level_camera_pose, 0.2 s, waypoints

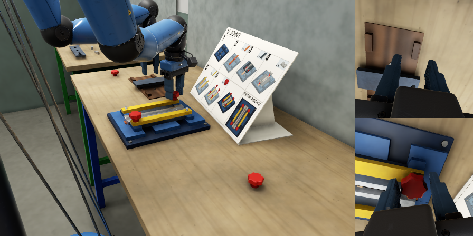R -7 378 932, 0 100 0, 64 0 77, 44. L -103 342 1074, 0 100 0, -90 0 -44, 37. Base. Camera 1303, 0 45 89, 100 -1 0
R498595483500600500564500577044 L474586518500600500410500456037 B500500500

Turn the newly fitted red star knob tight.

R498594483501600500495500600004
